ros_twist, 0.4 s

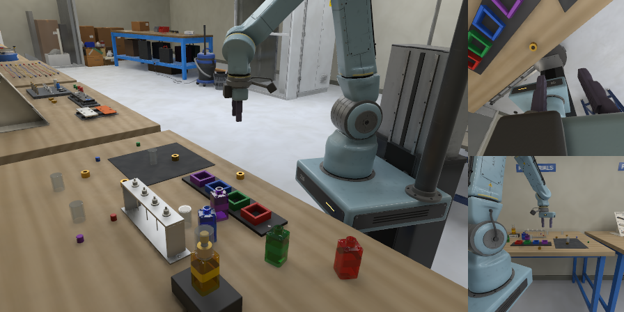R 400 -62 179, -1 -1 -100, -5 -100 1, 46. Base. Camera 637 818 448, -23 -89 -40, -97 24 2

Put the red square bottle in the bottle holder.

twist: {linear: {x: 0.048, y: 0.234, z: -0.025}, angular: {x: -0.01, y: 0.00, z: -0.06}}
gripper: {position: 0.046}
cmd_vel: {linear: {x: 0.000, y: 0.000}, angular: {z: 0.000}}
